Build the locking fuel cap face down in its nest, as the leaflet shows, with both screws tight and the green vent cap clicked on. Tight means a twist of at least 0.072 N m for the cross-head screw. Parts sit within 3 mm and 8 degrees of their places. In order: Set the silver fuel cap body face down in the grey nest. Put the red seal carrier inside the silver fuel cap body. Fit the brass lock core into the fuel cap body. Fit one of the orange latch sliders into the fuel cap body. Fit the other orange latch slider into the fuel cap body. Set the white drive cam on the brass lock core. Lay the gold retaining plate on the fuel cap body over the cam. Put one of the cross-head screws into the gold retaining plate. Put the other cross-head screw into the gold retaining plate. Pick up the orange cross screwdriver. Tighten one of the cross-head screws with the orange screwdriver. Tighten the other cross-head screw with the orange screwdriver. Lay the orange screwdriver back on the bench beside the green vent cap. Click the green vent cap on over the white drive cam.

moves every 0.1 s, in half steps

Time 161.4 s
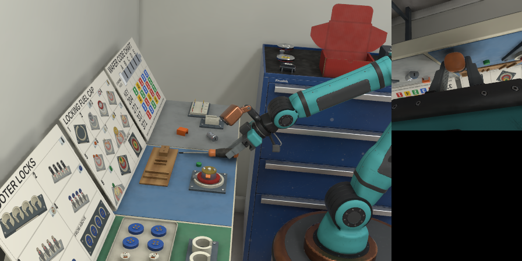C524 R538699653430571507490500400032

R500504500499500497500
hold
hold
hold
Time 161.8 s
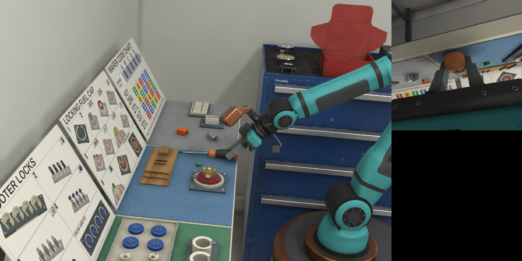C524 R538699653431572507490500400031

R502500501500500500518
hold
hold
hold
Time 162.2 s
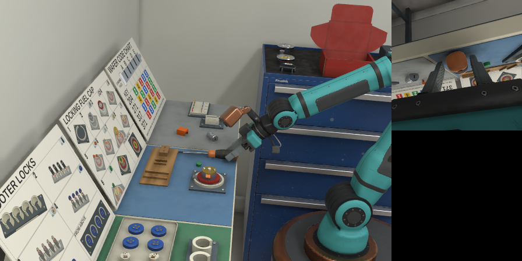C524 R538700653431572507490500400049

hold
hold
R500472500
R495446496
R471426478500498504500
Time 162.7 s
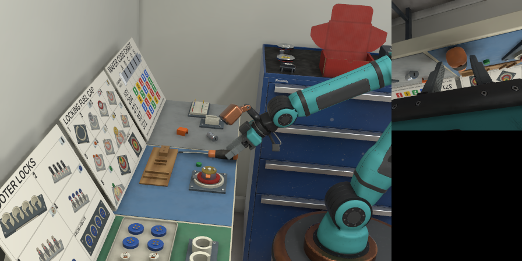C524 R538696653431572507490500400049

R443430456500498509500
R416454434501496512500
R405478425502496514482
R411502430500494513500
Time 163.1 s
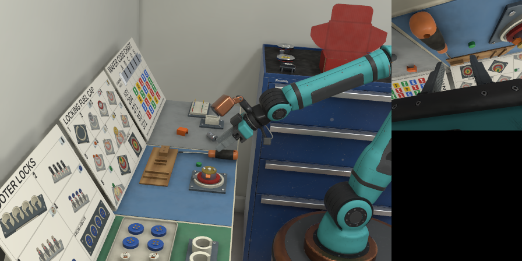C524 R529688645428569506491500400049

R428514442499496511500
R457514465499496506500
R482508483
hold
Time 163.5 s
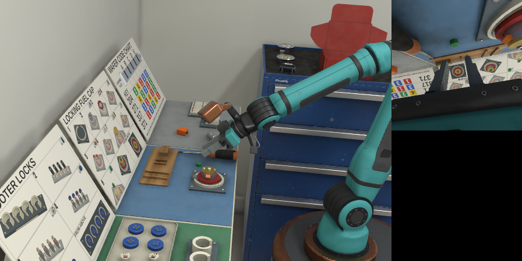C524 R517690636424565505494500400031

R503498499499500502500
hold
hold
hold
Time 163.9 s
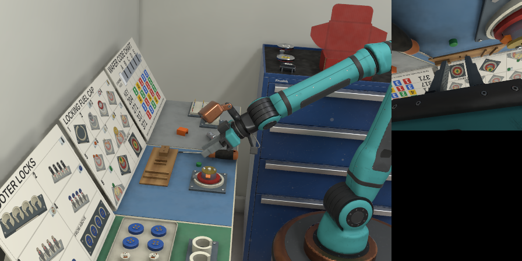C524 R517690636423564505494500400031

R488520501
R477542502
R472558503
R481556502
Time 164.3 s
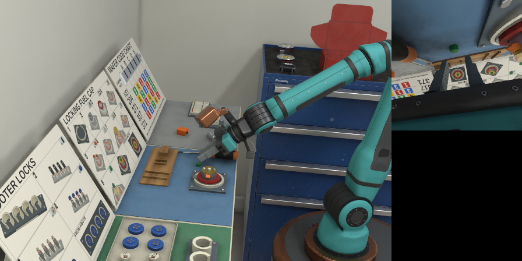C524 R514695636424564505494500400031

R493536501
hold
hold
hold
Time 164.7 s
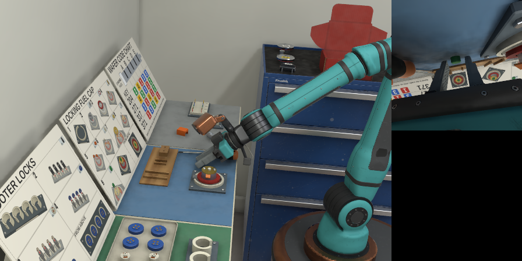C524 R513700636423564505494500400031

hold
R502498501500500500476
hold
hold
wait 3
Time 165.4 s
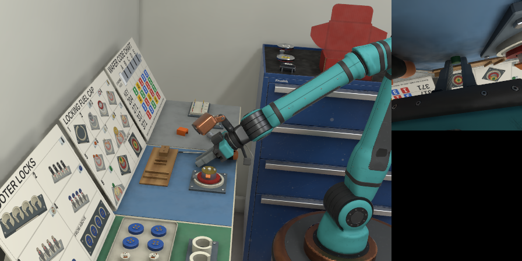C524 R513700636424564505494500400017

R503470493500498500500
R507442481500496500500
R513416453500488500500
R521412426500482500500
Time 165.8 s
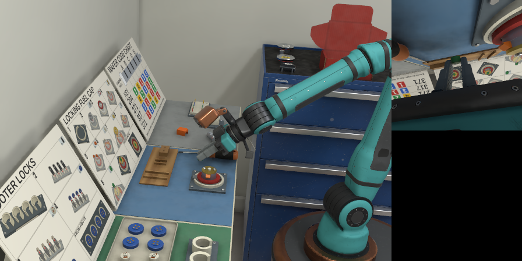C524 R513693634423564503496500400017

R530430397500474500500
R533454381500470500500
R533486387499472502500
R525506408497478501500
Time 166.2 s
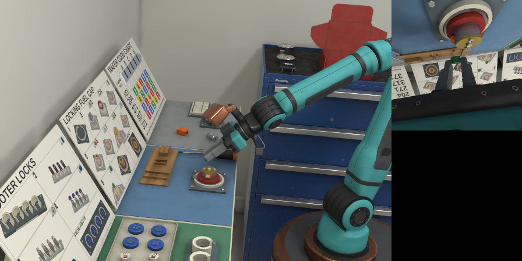C524 R519684614424564491513501401017

R517514444
R508508473498494499500
hold
hold
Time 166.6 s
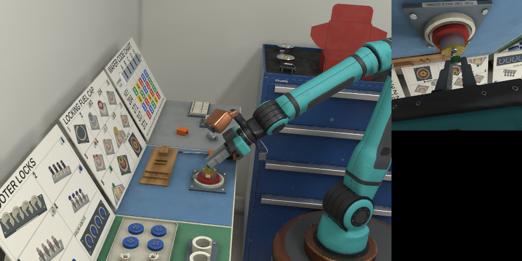C524 R520686609424564487517500401017

hold
R502504501500498500500
R501508503499498502500
R501510503
R502510501
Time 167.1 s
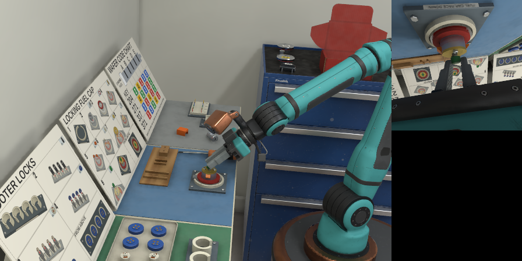C524 R520687609424564487517500402017

hold
hold
hold
hold
R500504500
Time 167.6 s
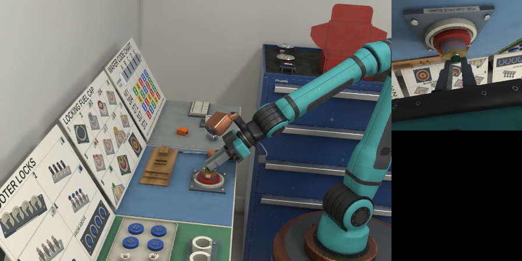C524 R520688609424564486517500402017

R500508500
R500512500
R502512501
hold
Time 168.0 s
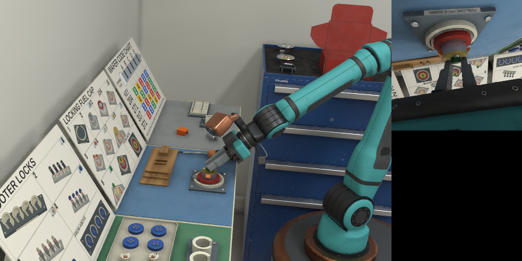C524 R520688609423563486517500402017

hold
R501506498
R501502498
R501498498
R501496498
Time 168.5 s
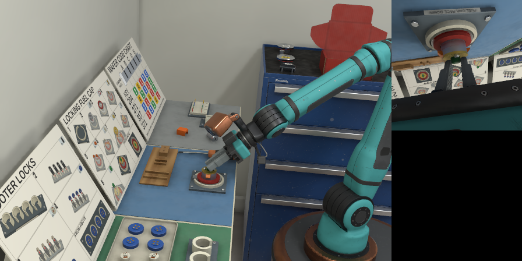C524 R520688609424563487517500402017

R501494498
hold
hold
R502496501
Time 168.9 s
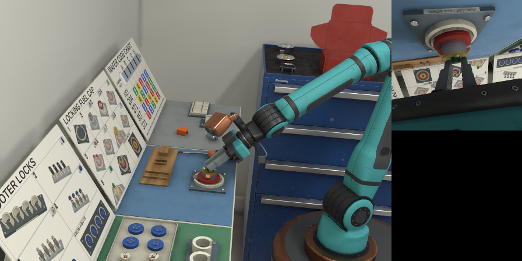C524 R520688609424564487517500401017

hold
hold
R503498499
R503500499500500500513
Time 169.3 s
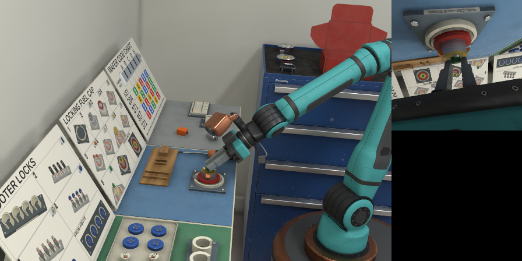C524 R520688609424564487517500402018

hold
hold
hold
R502494501
R504470502
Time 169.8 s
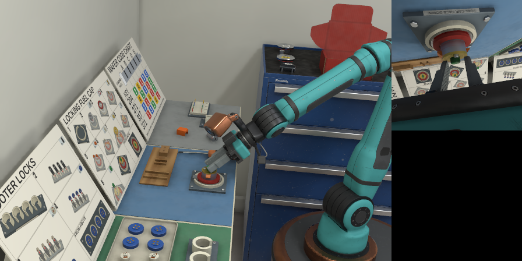C524 R520688608424564487517500402030

R510442502
R532416506
R559402510
R584402515
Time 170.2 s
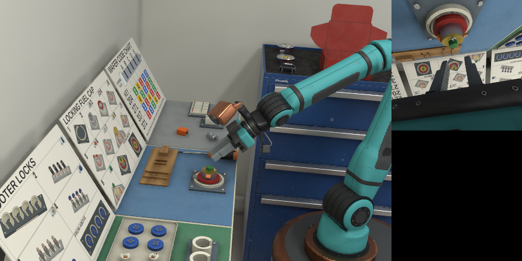C524 R524677609424564487517500402030

R595408518
R592424516
R577438514
R551460508
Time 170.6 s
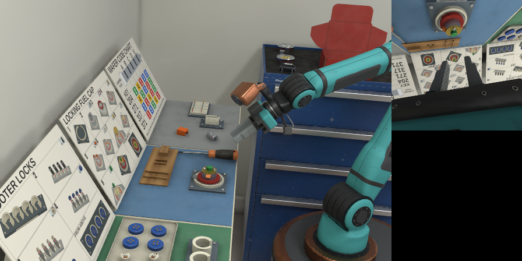C524 R538665612424564487517500402030

hold
hold
R500500500
hold
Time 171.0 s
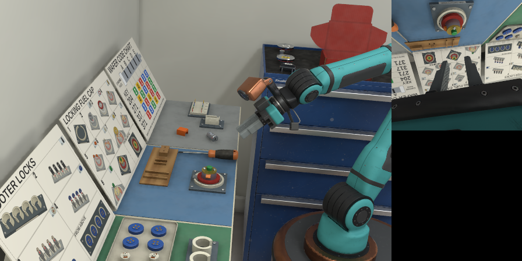C524 R542661613424564487517500402030

hold
hold
hold
hold
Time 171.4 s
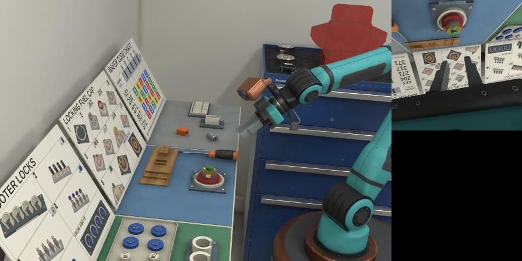C524 R542661613424564487517500402030

hold
hold
hold
hold
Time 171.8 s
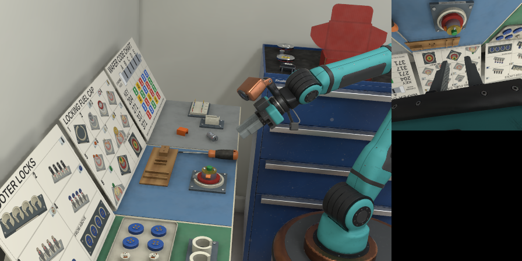C524 R542661613424564487517500402030

done
